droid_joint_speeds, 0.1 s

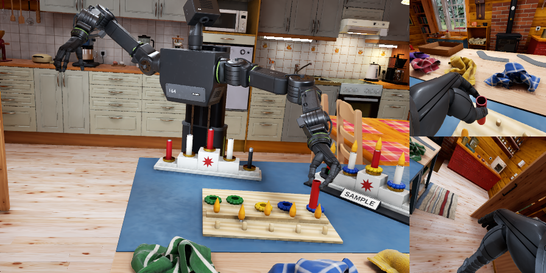R joints -14 128 27 114 101 -54 45, 494 -282 336, 0 0 -100, 100 0 0, 81, tips 13 -10 103, 18 89 104, 3 90 105, -11 90 102, -24 88 86. L joints 76 75 -88 62 68 -30 85, 593 644 133, 59 -23 -78, -36 -93 0, 7, tips 13 -26 104, 13 -53 105, 6 -37 56, -8 -34 50, -18 -34 45. Torso joints 709. Base. Camera 1519 724 480, -88 -39 -26, -42 91 7

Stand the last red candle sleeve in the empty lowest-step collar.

[-0.02, 0.01, 0.00, -0.02, 0.00, 0.01, -0.01, 0.00, 0.000, 0.000, 0.000, 0.000, 0.000, 0.000, 0.000, 0.000, 0.000, 0.000, 0.000, 0.000, 0.000, 0.000, 0.000, -0.06, 0.61, 0.08, 0.75, 1.31, 0.13, -1.69, 1.00, 0.000, 0.000, 0.000, 0.000, 0.000, 0.000, 0.000, 0.000, 0.000, 0.000, 0.000, 0.000, 0.000, 0.000, 0.000, 0.000, 0.000, 0.000, 0.00]
